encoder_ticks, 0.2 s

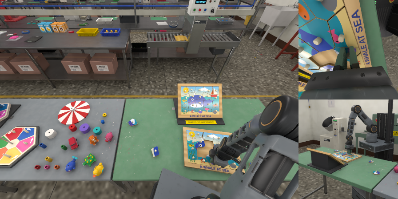R joints 12 35 135 -1 9 77, 355 -61 32, 0 0 -100, -100 -5 0, 11. Torso joints 549. Base. Camera 13 197 776, 63 26 -74, 38 -92 0
2179,2452,3586,2040,2152,2919,11,549,0,0,2048

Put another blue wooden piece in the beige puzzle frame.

2179,2454,3586,2039,2151,2921,22,548,0,0,2048
